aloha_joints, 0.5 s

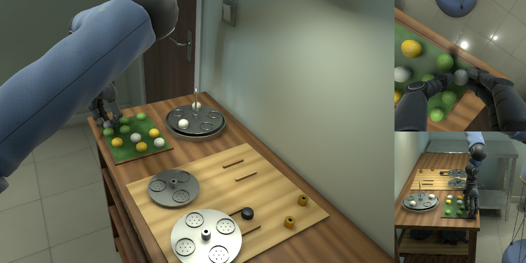R joints 112 1 -112 95 -67 20 86, 703 189 35, 1 -1 -100, -13 99 -1, 28, tips 0 -26 177, 15 24 179, -15 25 179. Torso joints 578. Base. Camera 160 -738 710, 62 54 -57, 68 -74 3
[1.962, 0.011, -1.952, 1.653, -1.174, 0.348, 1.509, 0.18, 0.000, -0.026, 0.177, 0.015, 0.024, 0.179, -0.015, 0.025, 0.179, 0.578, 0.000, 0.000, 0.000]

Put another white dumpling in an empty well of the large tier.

[1.962, 0.011, -1.952, 1.653, -1.174, 0.348, 1.509, 0.07, 0.000, -0.018, 0.175, 0.015, 0.017, 0.177, -0.015, 0.019, 0.177, 0.578, 0.000, 0.000, 0.000]
